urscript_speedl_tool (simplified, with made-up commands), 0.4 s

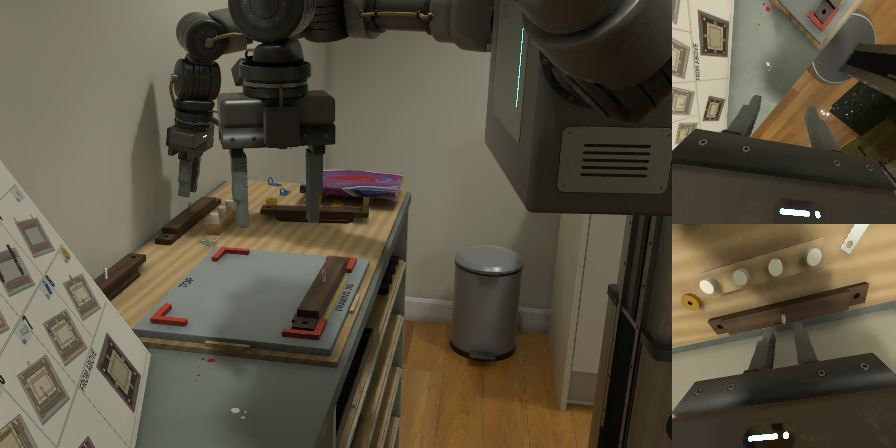R -280 394 1380, -14 99 3, -20 0 -98, 26. L -58 235 737, 0 100 0, 97 0 22, 62. Base. Camera 472, 0 32 95, 100 -1 0

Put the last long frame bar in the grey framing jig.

right: speedl(in_tool([0.011, 0.001, 0.059, 0.00, 0.00, 0.00]), a=5)
right: rq_move(194)
left: speedl(in_tool([0.000, 0.000, 0.000, 0.00, 0.00, 0.00]), a=5)
left: rq_move(112)
set_base([0.000, 0.000, 0.000])
